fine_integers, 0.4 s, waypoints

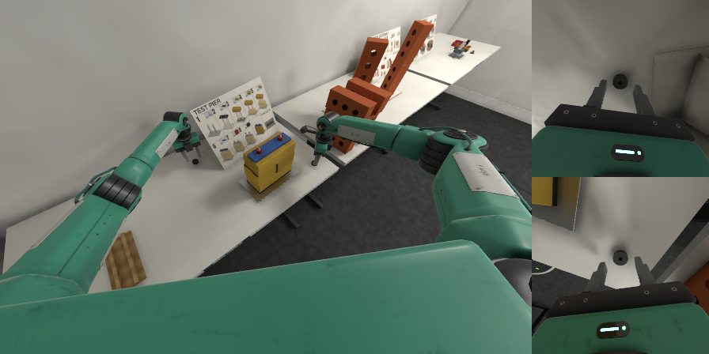R 684 -332 46, 0 0 -100, 92 -40 0, 52. L 774 268 45, 0 0 -100, 37 -93 0, 50. Base. Camera 130 -10 691, 59 -8 -80, -13 -99 0
68365,-33246,4588,-26220,-17230,-4,5236,77389,26776,4509,-30822,-5914,59,5008,0,0,0

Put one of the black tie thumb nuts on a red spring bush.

68384,-33225,1316,-26316,-17292,-12,5236,77402,26839,4448,-30775,-6028,25,5008,3,-1,-3
